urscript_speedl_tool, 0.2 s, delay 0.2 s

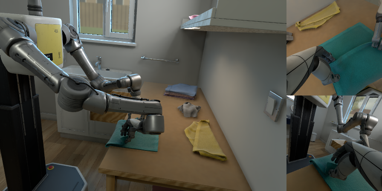R -49 525 847, -38 91 19, -35 -33 88, 30, tips 15 28 134, 25 74 136, 6 74 135, -11 75 131. L -19 524 1049, -41 90 -12, -91 -40 12, 31, tips 15 -27 134, 25 -74 135, 6 -75 135, -12 -75 131. Base. Camera 1363, 3 33 94, 100 -8 0

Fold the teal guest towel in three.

speedl(in_tool([-0.020, -0.029, -0.054, 0.12, -0.21, 0.13]), a=5) # right
rq_move(176) # right
set_thumb([0.000, 0.000, 0.000]) # right
set_index([0.000, 0.000, 0.000]) # right
set_middle([0.000, 0.000, 0.000]) # right
set_ring([0.000, 0.000, 0.000]) # right
speedl(in_tool([-0.007, -0.045, -0.052, 0.30, -0.11, 0.10]), a=5) # left
rq_move(176) # left
set_thumb([0.000, 0.000, 0.000]) # left
set_index([0.000, 0.000, 0.000]) # left
set_middle([0.000, 0.000, 0.000]) # left
set_ring([0.000, 0.000, 0.000]) # left
set_base([0.000, 0.000, 0.00])
